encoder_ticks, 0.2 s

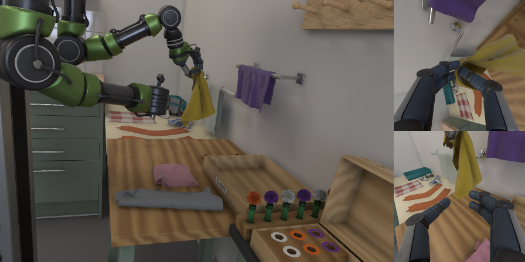R joints -34 -16 95 85 -56 3, 383 141 232, 62 75 -23, 77 -64 0, 34, tips 0 -26 146, 12 25 147, -12 25 147. L joints -6 -11 131 -9 -102 42, 496 275 348, 71 49 -50, -33 -40 -86, 0, tips 0 6 143, 12 -8 145, -12 -9 145. Torso joints 794. Camera 199 -919 455, 25 93 -28, 97 -23 10
1657,1870,3128,3012,1412,2078,34,0,-26,146,12,25,147,-12,25,147,1984,1925,3541,1944,893,2528,0,0,6,143,12,-8,145,-12,-9,145,794

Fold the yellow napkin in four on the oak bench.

1616,1867,3119,3051,1492,2051,34,0,-26,146,12,25,147,-12,25,147,1925,1963,3498,1890,874,2674,0,0,-4,138,12,1,141,-12,1,141,794
